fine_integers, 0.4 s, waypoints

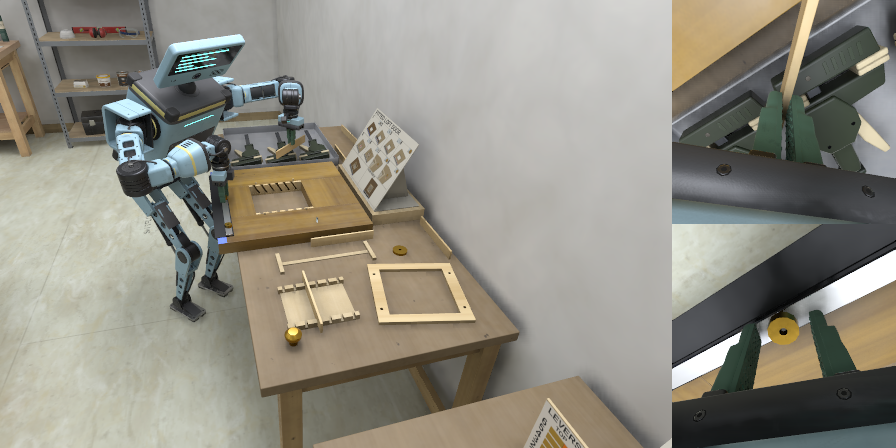R 425 -166 872, 0 0 -100, -48 88 0, 44. L 421 306 936, 0 0 -100, -100 -1 0, 6. Base. Camera 1496 -1259 1712, -39 74 -54, 87 49 4
42537,-16627,87234,-7705,30419,32,4376,42120,30592,93550,22316,-22063,46,577,0,0,0

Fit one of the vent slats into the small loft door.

42529,-16628,87237,-16465,26722,16,376,42111,30580,93571,22317,-22065,45,42,-4,3,0
